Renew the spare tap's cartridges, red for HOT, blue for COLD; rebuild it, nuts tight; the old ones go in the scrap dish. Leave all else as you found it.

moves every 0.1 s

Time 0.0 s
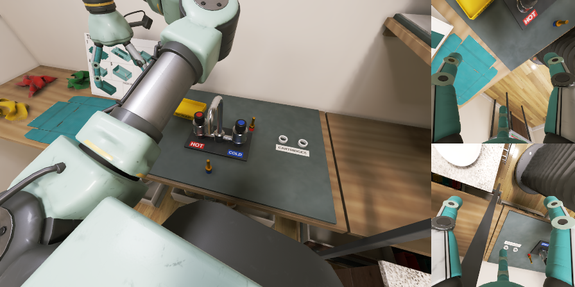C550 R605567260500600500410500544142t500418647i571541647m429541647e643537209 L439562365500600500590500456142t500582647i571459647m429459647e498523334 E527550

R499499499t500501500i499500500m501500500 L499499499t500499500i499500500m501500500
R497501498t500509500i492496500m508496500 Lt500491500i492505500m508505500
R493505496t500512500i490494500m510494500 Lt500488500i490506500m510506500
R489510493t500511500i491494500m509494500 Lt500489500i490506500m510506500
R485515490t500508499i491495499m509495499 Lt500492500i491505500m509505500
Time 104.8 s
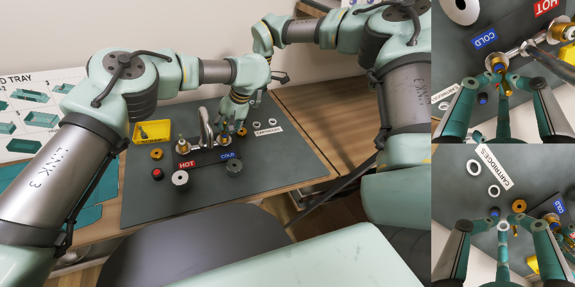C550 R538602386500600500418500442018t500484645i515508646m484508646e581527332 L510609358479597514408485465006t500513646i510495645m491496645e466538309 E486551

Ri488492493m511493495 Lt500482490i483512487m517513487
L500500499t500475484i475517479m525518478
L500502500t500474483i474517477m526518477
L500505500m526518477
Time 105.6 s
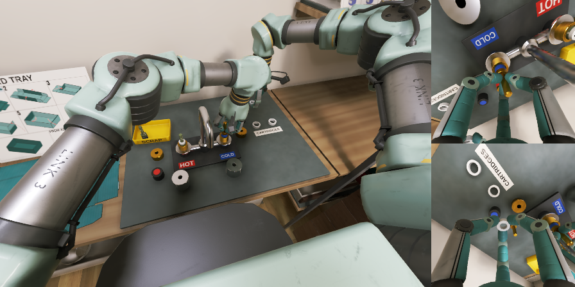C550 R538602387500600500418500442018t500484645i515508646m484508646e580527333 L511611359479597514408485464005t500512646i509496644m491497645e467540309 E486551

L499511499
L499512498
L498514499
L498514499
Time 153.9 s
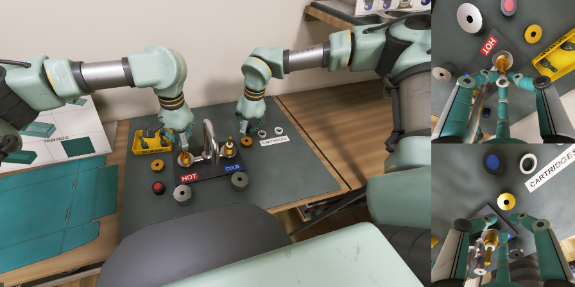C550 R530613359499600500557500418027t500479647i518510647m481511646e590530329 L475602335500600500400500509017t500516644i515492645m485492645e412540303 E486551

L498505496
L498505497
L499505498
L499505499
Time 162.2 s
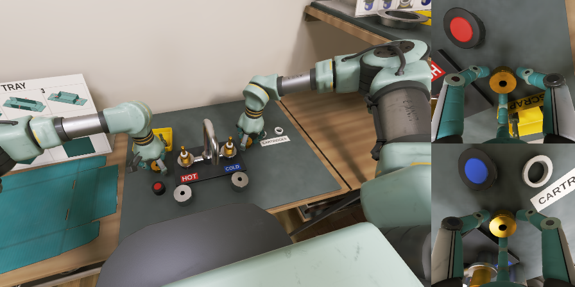C550 R534633362499600500557500418054t500465647i530517647m470518646e590542332 L448633332500600499403500474054t500534646i530483647m470483646e393561291 E486551

hold
hold
hold
Rt500505500i495497500m504498500 Lt500496500i495502500m504502500
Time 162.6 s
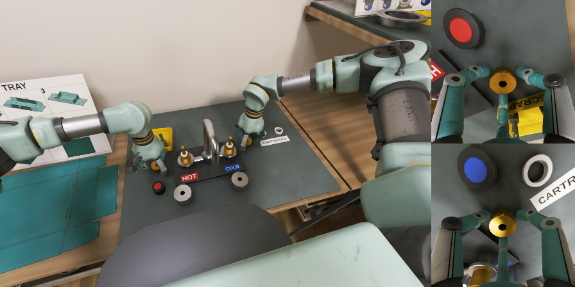C550 R534633362499600500557500418054t500465647i530517647m470518646e590542332 L448633332500600500403500474053t500534646i530483647m470483646e393561291 E486551

hold
Rt500505500i495497500m504498500 Lt500496500i495503500m504502500
Rt500505500i495497500m504497500 Lt500496500i495503500m504502500
Rt500501500i495497500m504497500 Lt500496500i495503500m504502500
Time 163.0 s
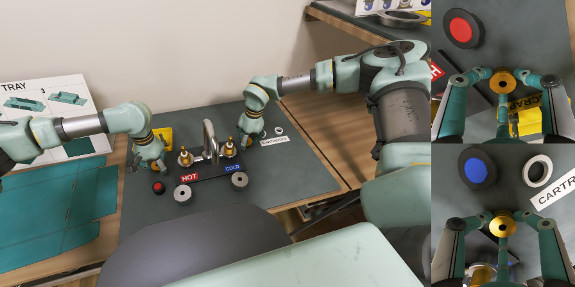C550 R534633362499600500557500418044t500470647i525514647m474515646e590542332 L448633332500600500403500474043t500529646i525485647m474485646e393561291 E486551

Ri499500499m504497500 Lt500496500i500500499m501501500
Rt500507498i492495497m506496498 Lt500496499i493504497m506503498
Rt500518493i479488489m518490491 L500499499t500486494i480512490m519511491
Rt500527488i468482481m529484483 Lt500477489i469518482m530517483
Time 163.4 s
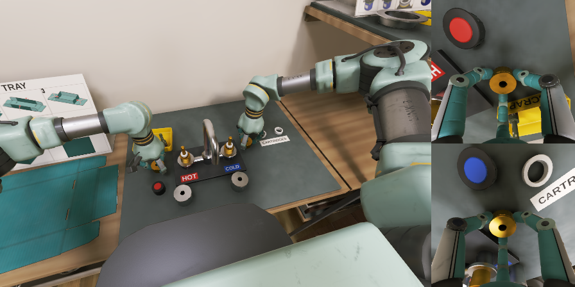C550 R534633362499600500557500418040t500471647i524514647m476514646e590542332 L448633332500600500403500474039t500527646i524486646m475486646e393561291 E486551

Rm529484483 Lt500475487i467519479m532519480
R499493499500499500500t500521491i475484486m524487487 L500493499500499500500m532518481
R499484499500498500500t500519492i477484487m523487488 L500484499500498500500
R498469498500492500500 L503470499501492500500i468519480
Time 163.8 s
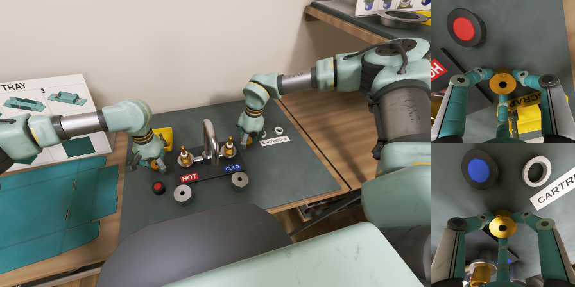C550 R534631362499600500558500419039t500472646i523514646m476514646e590541331 L448631332500600499404500473038t500526645i523486646m476486646e393560291 E486551

R497453496501484500500m523488488 L507455499501485500500
R493441492501476500500t500520491i475484486m525487487 L514445499500476500500
R488435487501469500500t500523489i472482483m528485484 L523440500500470500500
R480437481500465500500t500525488i469480481m530483482 L533442500500465500500
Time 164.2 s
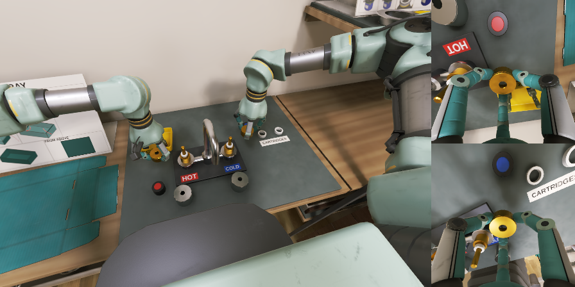C550 R532615360499600501575501434039t500473646i523514646m476514646e591531329 L452616332500600500412500452038t500526645i523486646m476486646e395546293 E486551

R472443474500462500500t500526487i468480479m532482480 L542447501500463500500
R465456469500463500500 L548457502500465500500
R459471464500467500500 L550469502500469500500
R463490467500473500500 L543485502500476500500
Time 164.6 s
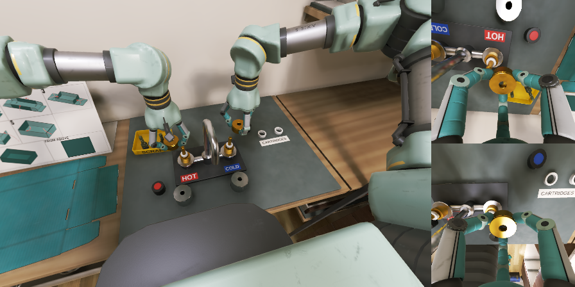C550 R521599351499600500596501471038t500473646i523514646m476514646e586520328 L467601334499600500438500421038t500526645i523486646m476486646e408529299 E486551

R472506475500480500500e475498508 L529502501500483499500
R484518485500487500500 L516514500500489499500
R492523492500493500500 L506521499
R497519496 L502518498
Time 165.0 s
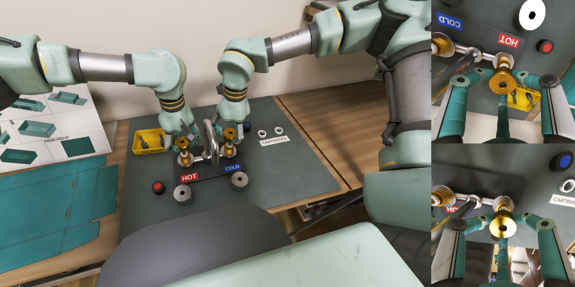C550 R514604344499600500600501491038t500473646i523514646m476514646e579521330 L475604334500600500453500412038t500526645i523486646m476486646e415529302 E486551

R499511498
L499503498
hold
Ri469479479m532483480
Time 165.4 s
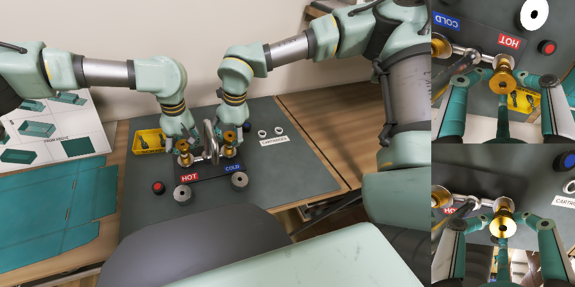C550 R514606344499600500600501491038t500473646i523514646m476514646e579522331 L475606334500600500452500412038t500526645i523486646m476486646e415531302 E486551

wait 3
L500499499
L499499499
hold
hold
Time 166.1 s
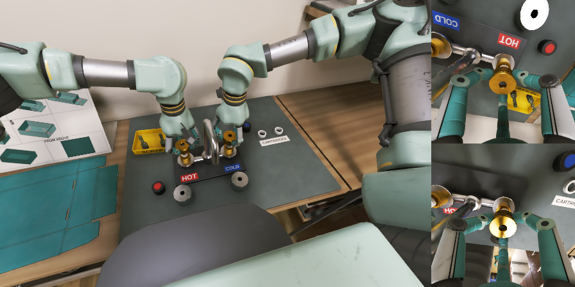C550 R514606344499600500600501491038t500473646i523514646m477514646e579522331 L475607334500600500452500412038t500526645i523486646m476486646e415531302 E486551

R499499498
R499501498 L499500498
R500503497 L498502497
R500504497 L498504497
R500505498 L499505497
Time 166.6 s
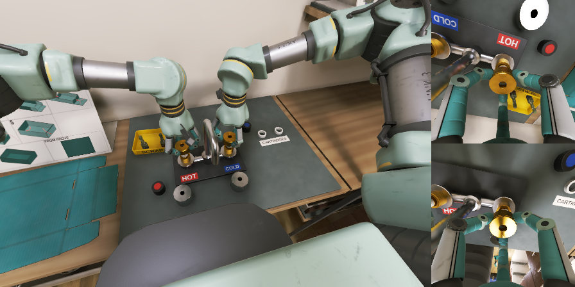C550 R514607344499600500600501491038t500473646i523514646m477514646e579523331 L475608334500600500452500412038t500526645i523486646m476486646e414531302 E486551

R499505498 L499505498
R499505499 L500505498
R499506499 L499506499
R500498499 L499497499
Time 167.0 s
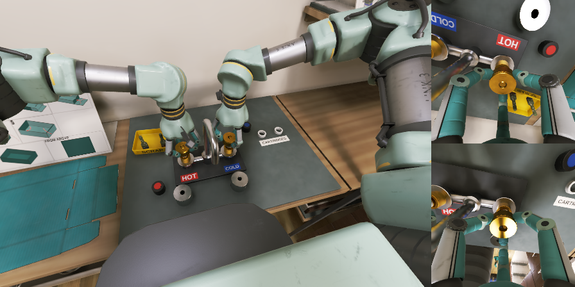C550 R514608345499600501600501491038t500473646i523514646m477515646e579524332 L475610334500600500452500412038t500526645i523486646m476486646e414533303 E486551

hold
hold
Li467517480m532518480
hold
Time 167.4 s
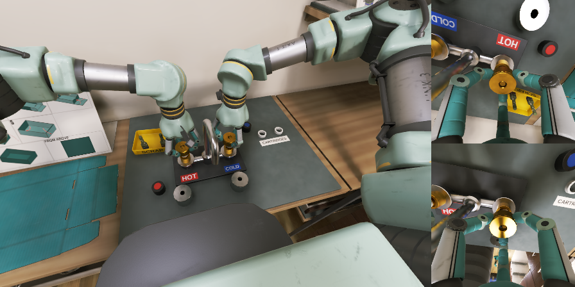C550 R514608344499600500600501491038t500473646i523513646m477514646e579524332 L475609334500600500452500412038t500526645i523486646m476486646e414532302 E486551

hold
R499499498
R499500498
R499501498
R499502498
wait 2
L499499499500499500500
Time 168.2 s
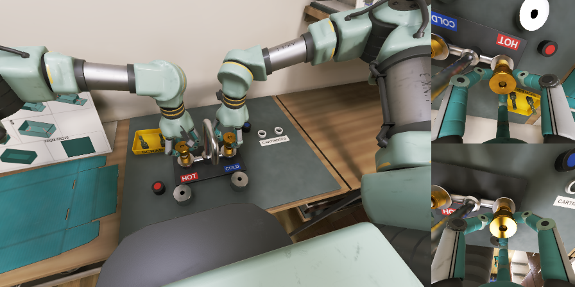C550 R514608344499600501600501491038t500473646i523514646m477514646e579524332 L475608334500600500452500412038t500526645i523486646m476486646e414532303 E486551

R500500499
hold
R499500499
R500499497
hold
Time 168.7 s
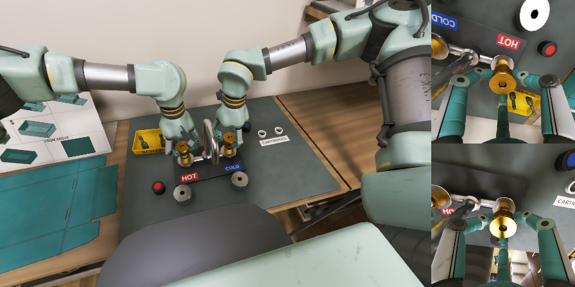C550 R514608344499600501600501491038t500473646i523513646m477514646e579524332 L475609334500600500453500412038t500526645i523486646m476486646e414532303 E486551

R499499498
R498498499
hold
R498500498t500525488m531481480
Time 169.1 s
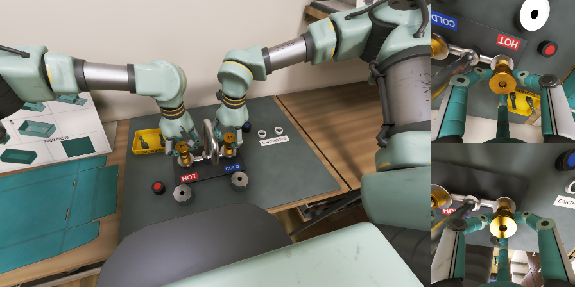C550 R514608344499600500600501491038t500473646i523513646m477514646e579524332 L475608334500600500453500412038t500526645i523486646m476486646e414532302 E486551

R499501498
R499502498
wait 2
R499501499
R499500500
hold
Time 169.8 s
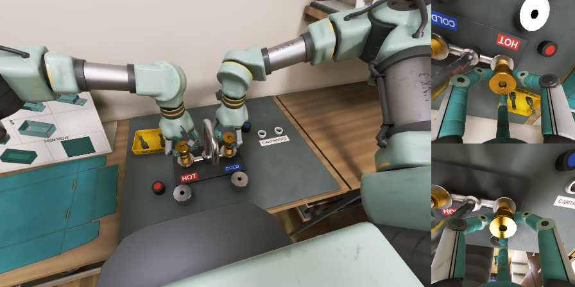C550 R514608344499600500600501491038t500473646i523514646m476514646e578524332 L475609334500600500453500412038t500526645i523486646m476486646e414532303 E486551

R500499500
R500498501
R500499501
R501498501
R502498499
